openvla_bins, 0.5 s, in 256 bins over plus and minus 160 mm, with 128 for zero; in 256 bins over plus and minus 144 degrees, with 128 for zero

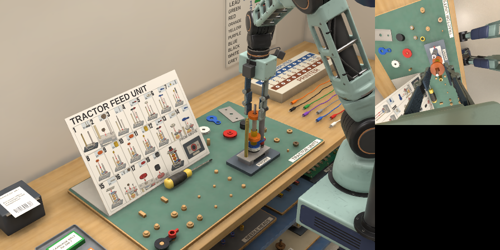R 206 -45 1510, 2 86 51, 71 35 -61, 40. Base. Camera 1748, -4 -86 -52

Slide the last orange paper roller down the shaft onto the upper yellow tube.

129 139 134 128 128 128 57 128 128 128
